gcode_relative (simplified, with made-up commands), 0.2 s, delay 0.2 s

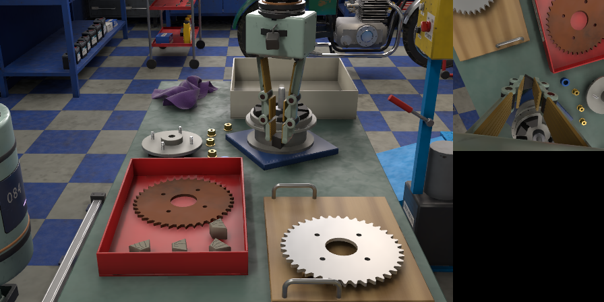R 698 51 111, 0 -1 -100, -92 39 -1, 22. Camera 635 -1069 561, -4 91 -41, 100 4 -1

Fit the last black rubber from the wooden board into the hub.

G91 G1 X-2.1 Y16.8 Z12.2 A0.2 B0.1 C-16.4 S14.0
